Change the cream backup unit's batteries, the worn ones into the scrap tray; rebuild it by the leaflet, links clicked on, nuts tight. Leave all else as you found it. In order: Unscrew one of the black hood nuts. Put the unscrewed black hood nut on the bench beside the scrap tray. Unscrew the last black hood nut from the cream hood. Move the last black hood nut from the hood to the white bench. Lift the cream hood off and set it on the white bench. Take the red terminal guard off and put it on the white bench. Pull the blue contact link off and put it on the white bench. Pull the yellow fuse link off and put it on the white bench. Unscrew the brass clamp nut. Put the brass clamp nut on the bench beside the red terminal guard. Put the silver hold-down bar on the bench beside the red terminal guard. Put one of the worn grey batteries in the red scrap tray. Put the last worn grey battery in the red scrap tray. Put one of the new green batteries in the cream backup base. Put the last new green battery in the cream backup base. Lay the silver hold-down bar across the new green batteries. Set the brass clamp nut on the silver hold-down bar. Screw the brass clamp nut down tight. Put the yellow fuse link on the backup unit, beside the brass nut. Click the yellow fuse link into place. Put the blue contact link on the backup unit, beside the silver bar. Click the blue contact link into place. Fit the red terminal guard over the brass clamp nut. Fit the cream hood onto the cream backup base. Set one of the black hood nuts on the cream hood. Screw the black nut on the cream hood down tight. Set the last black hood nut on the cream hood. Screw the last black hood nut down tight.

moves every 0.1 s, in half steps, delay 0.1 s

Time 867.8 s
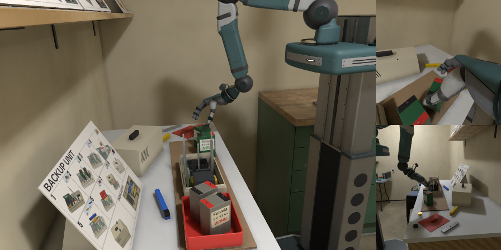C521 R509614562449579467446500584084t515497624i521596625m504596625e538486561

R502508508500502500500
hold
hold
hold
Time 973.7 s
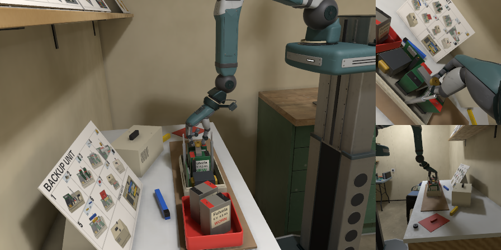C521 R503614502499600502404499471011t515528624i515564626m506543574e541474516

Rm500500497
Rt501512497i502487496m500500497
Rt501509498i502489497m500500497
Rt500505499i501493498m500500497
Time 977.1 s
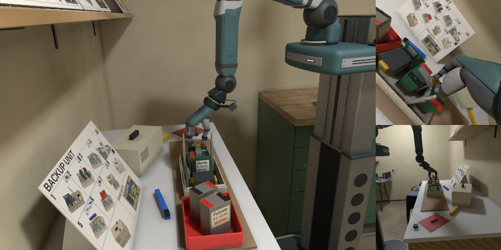C521 R503614501499600502404499471010t515529625i515564626m507545572e541474516

Rt500495500i500505500
Rt496496500i504503500
Rt490500500i510500500
Rt486505500i514495500
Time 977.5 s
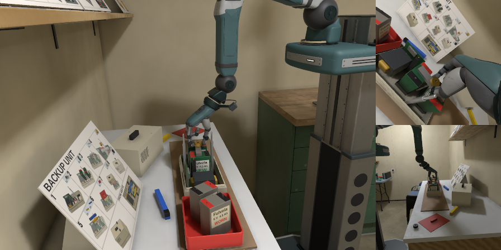C521 R503614502499600502404499471017t513524625i518568626m507545572e541474516

Rt486508500i512493500
Rt494509499i505492499
Rt504511499i498489498
Rt510514498i493486496
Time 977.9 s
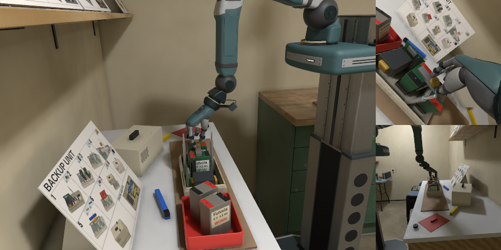C521 R503614502499600502404499471005t499533624i531560626m507545572e541474516

Rt512508499
Rt511507499i494490497
Rt511507498i494490496
Rt512508498i494490496
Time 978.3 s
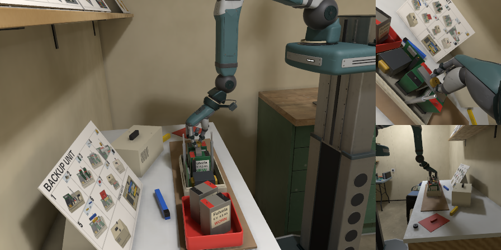C521 R503614502499600502404499471002t503534624i528559626m507545572e541474516

Rt512509497i493490495
Rt512510497i493489495
Rt513511496
Ri496487496
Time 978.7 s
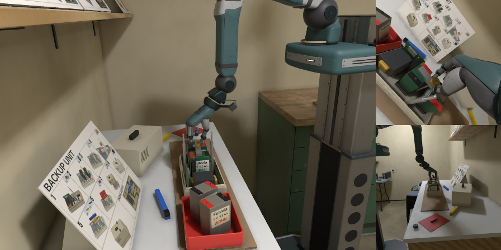C521 R503614501499600502404499471008t508531624i521562626m507545572e541474516

Rt510514496i497487496
Rt504499500i496501500
Rt503497500i498503500
Rt502494500i499505500
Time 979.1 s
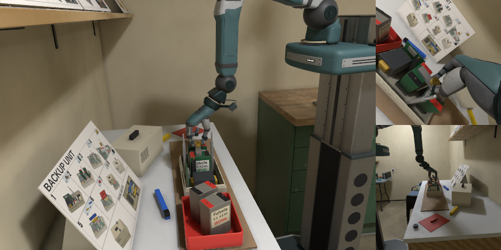C521 R503614501499600502404499471011t514529624i516565626m507545572e541474516

Rt499496500i502503500
Rt492498500i507501500
Rt487503500i512497500
Rt485507500i513494500
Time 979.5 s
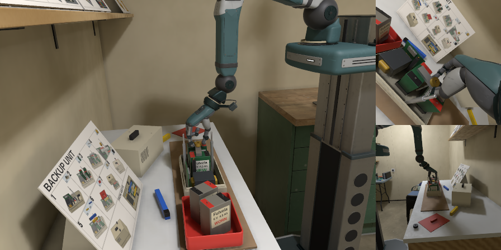C521 R503614502499600502404499471017t510524624i520568626m507545572e541474516

Rt491508500i509493500
Rt500510499i501491498
Rt508513499i494487497
Rt511514498i492486496
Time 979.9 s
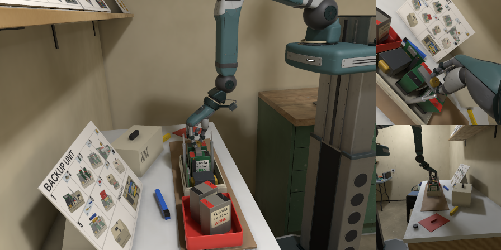C521 R503614502499600502404499471003t501534624i530559625m507545572e541474516

Rt511507499i494490497
hold
Rt511507498i495490496
Rt512508498i494490496
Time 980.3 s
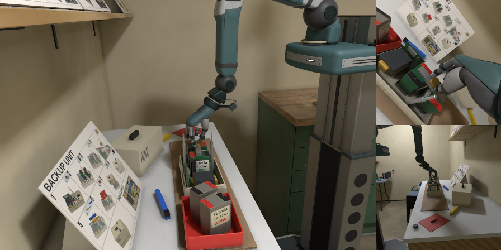C521 R503614501499600501404499471002t504534624i527559626m507545572e541474516

Rt512509497i493490495
Rt513510497
Rt513512496i495488495
Rt512513496i496487496
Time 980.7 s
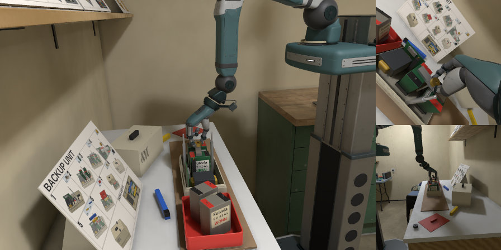C521 R503614501499600502404499471008t508531624i521562626m507545572e541474516

hold
Rt505497500i498502500
Rt503494500i499505500
Rt501494500i500505500
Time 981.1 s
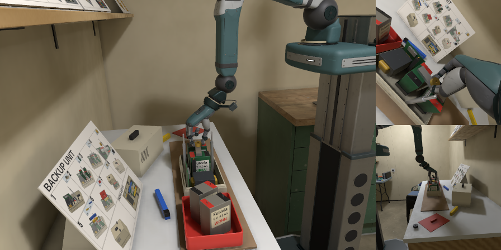C521 R503614501499600502404499471011t514528624i515565626m507545572e541474516

Rt495497500i505503500
Rt489501500i511499500
Rt486506500i514495500
Rt488507500i512493500
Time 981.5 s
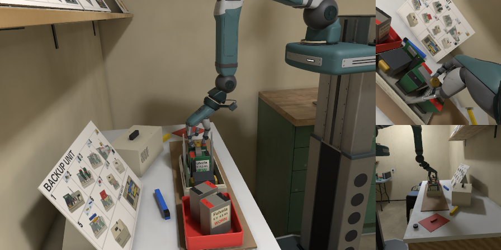C521 R503614502499600502404499471016t507525624i523567626m507545572e541474516

Rt496509500i504491499
Rt505512499i496488497
Rt510514498i492486496
Rt512508499
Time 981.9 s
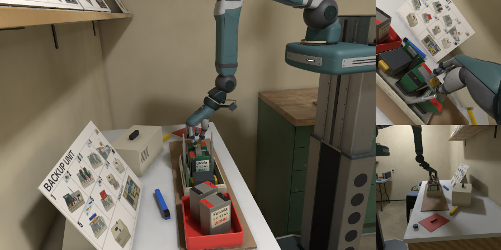C521 R503614502499600502404499471001t502536624i529558625m507545572e541474516

Ri495491497
Rt511507499i494491496
Rt512508498
Rt512508497i493490495
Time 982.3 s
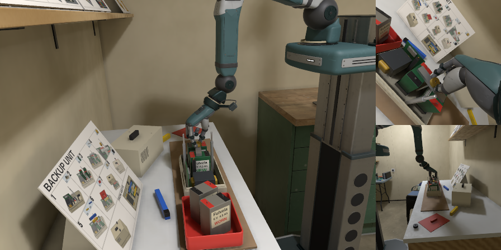C521 R503614501499600502404499471002t503535624i526559626m507545572e541474516

Rt514509497i494490496
Rt514510497i494489496
Rt514511497i495489496
Rt513512496
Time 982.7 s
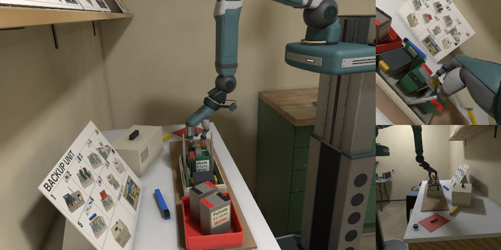C521 R503614501499600502404499471007t506531624i520562626m507545572e541474515

Rt508497500i496502500
Rt507495500i498505500
Rt506494500i499506500
Rt499497500i502503500
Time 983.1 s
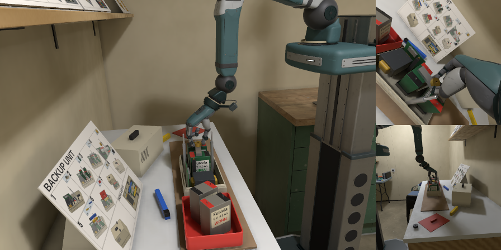C521 R503614501499600502404499471014t514526624i515566626m507545572e541474515

Rt491500500i508500500
Rt486504500i513496500
Rt486507500i513493500
Rt493508500i508492499
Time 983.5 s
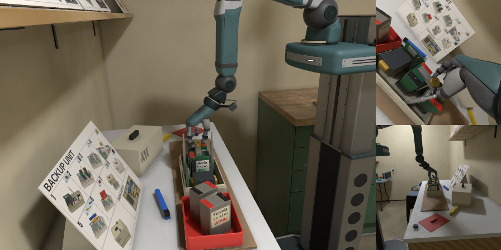C521 R503614502499600502404499471014t504526624i526566626m507545572e541474516

Rt502511500i500490498
Rt509513499i494487497
Rt511513498i492486496
Rt511507499i493490497
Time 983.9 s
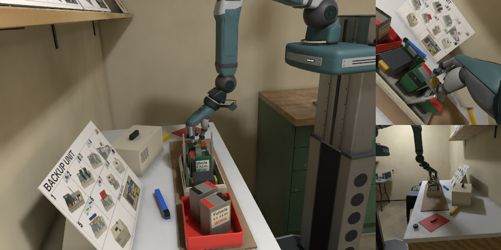C521 R503614502499600502404499471001t502536624i529558625m507545572e541474516

Rt512507499
Ri494490496
Rt514508498i494490496
Rt515509497i493490495
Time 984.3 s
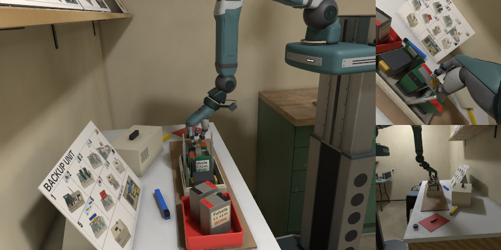C521 R503614501499600501404499471003t501534624i526559626m507545572e541474515

Rt516510497
Rt516510497i495489495
hold
Rt516511497i498488496
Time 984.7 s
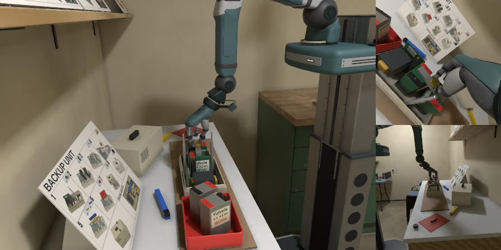C521 R503615501499600501404499471005t503533623i518562625m507545572e541475516

Rt512494501i497504500
Rt512492501i498507500
Rt508494501i500506500
Rt496497500i506502500
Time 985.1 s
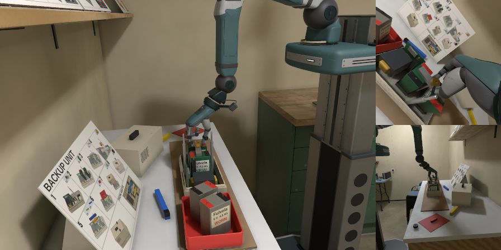C521 R503614501499600502404499471015t514526624i515567625m507545572e541474515

Rt488502500i511498500
Rt485506500i514494500
Rt489508500i510493500
Rt498509500i503491499
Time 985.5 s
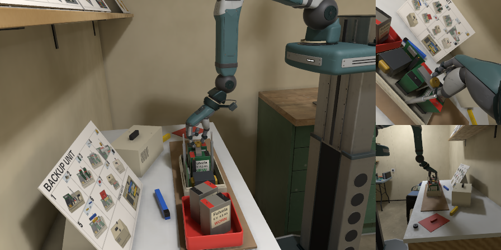C521 R503614502499600502404499471012t501528624i529564626m507545572e541474516

Rt507512499i496488497
Rt511514498i492486496
Rt511508499i493490497
Rt511507499
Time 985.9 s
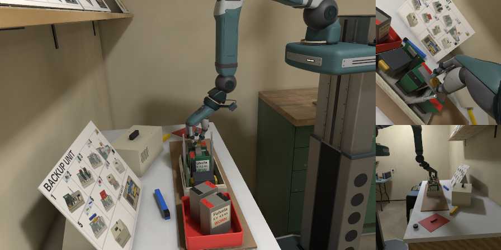C521 R503614502499600502404499471000t502536624i528558625m507545572e541474516

Rt512507499i495490496
Rt513508498i494490496
Rt514508498
Rt515509498i493490496
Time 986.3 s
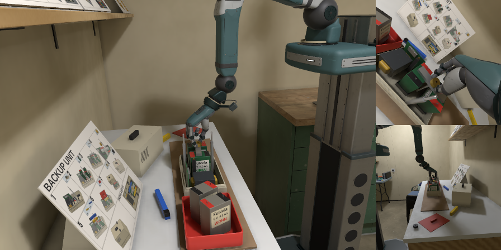C521 R503614501499600502404499471003t502534623i525559626m507545572e541474515

Rt516510497i494490496
Rt517511497i495489496
hold
Rt513511497i498490496
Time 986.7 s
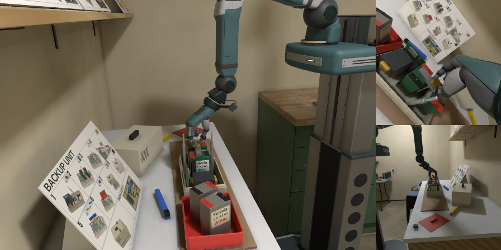C521 R503614501499600502404499471007t503531623i518562626m507545572e541474515

Rt511503499i498497498
Rt509494501i498505500
Rt509492501i499506500
hold
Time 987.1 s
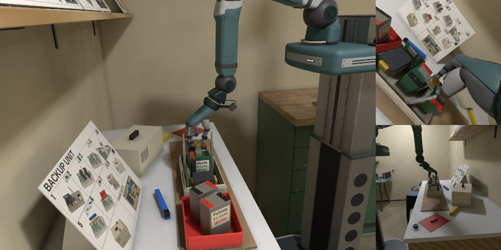C521 R503614501499600502404499471012t512527624i515565626m507545572e541475516

hold
hold
hold
hold
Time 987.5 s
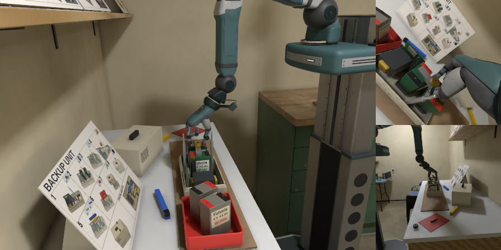C521 R503614502499600502404499471018t515523624i515568625m507545572e541474516

Rt500501501i500501500m500500502
hold
R500498500t500500501i500501500
R500484500m500499501
R500468500
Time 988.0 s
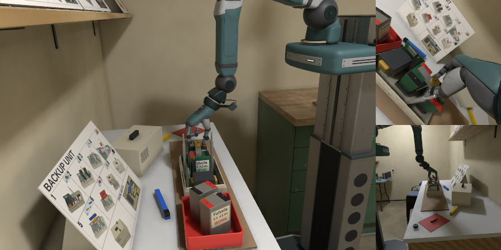C521 R503614502499600502404499471018t515524625i515569626m507545573e541474516

R500448500
R500436500
R502442500
R500458500
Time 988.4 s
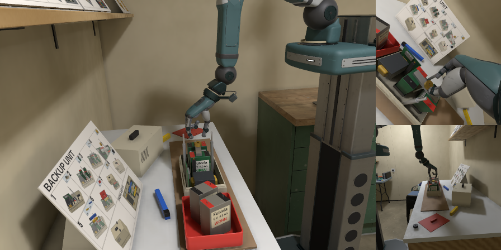C521 R503605502499600502404499471018t515523625i515570625m507544574e545466517

R500480500
hold
R500500500
hold
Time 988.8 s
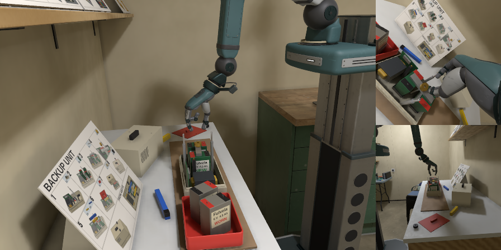C521 R503599502499600502404499471018t515523625i515570626m507544574e548461518

Ri500501500
Rt500496500i500506501m499500504
Rt500486501i500517502m499504521
Rt500474500i501526500m497525542
Rt500470498i503526498m497548543
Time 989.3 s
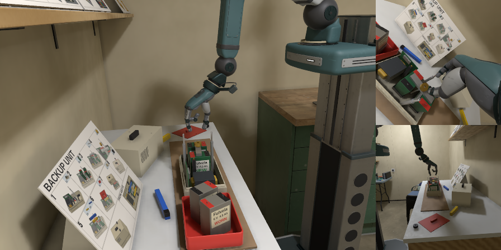C521 R503599502499600502404499471026t515519625i515577627m506543581e548461518

Rt500478497i506519497m498556527
Rm501533509
Rm501519501
hold
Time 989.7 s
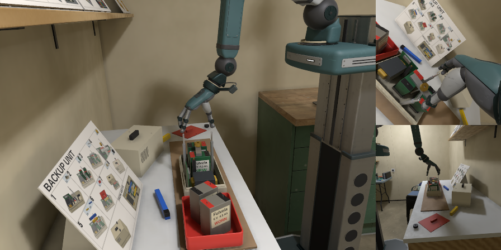C521 R503599502499600502404499471096t515490623i521605625m503598626e548461518

hold
hold
hold
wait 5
R498484504
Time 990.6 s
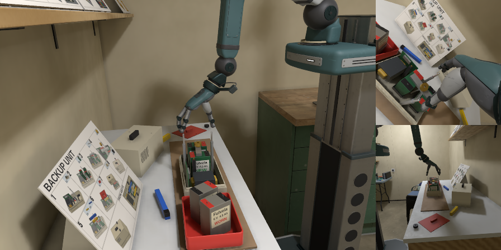C521 R503599502499600502404499471096t515488623i521605624m504606626e548461518

R496472512500502500500t500510502i500495501m500495500
R485476540498512502500t500517502i500488501m500489500
R473494569498520502500t500515501i500486501m500489500
R464512591498526502500t500510500i500489500m500489500
